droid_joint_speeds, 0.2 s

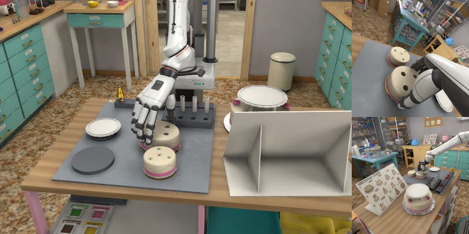R joints -5 30 91 -52 37 56, 780 -2 68, 5 -1 -100, 87 -50 5, 121, tips 22 -2 179, 30 141 179, 6 140 178, -17 136 173, -39 137 151. Torso joints 460. Base. Camera 1763 181 694, -86 -11 -50, -12 99 -2

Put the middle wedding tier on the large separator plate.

[0.00, 0.00, 0.00, 0.00, 0.01, 0.00, 0.24, 0.002, 0.006, 0.000, 0.000, 0.000, 0.000, 0.000, 0.000, 0.000, 0.000, 0.000, 0.000, 0.000, 0.000, 0.000, 0.000, 0.000, 0.000, 0.00]
